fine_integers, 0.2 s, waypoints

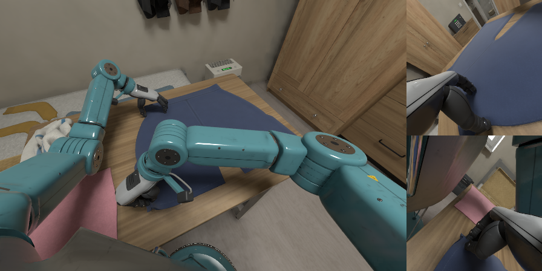R 257 195 301, 0 0 -100, -56 83 0, 0, tips 14 30 123, 21 43 123, 4 43 123. L 608 351 261, 1 -1 -100, -55 83 -2, 71, tips 15 -4 124, 21 -89 126, 5 -90 126. Base. Head 15 52. Camera 192 19 720, 59 16 -79, 26 -97 0
25699,19465,30071,9206,-29997,25,0,1431,3030,12328,2070,4292,12296,432,4272,12349,60805,35053,26141,-9049,29986,-219,7095,1511,-369,12424,2075,-8947,12562,452,-8981,12565,0,0,0,2615,9076

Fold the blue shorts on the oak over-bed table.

25693,19461,30077,9199,-30000,26,6,1908,6394,10907,1735,2418,11189,533,3480,11814,60806,35053,25742,-9052,29977,-220,7103,1516,-380,12422,2068,-8924,12563,458,-8981,12564,4,-5,-3,2612,9075
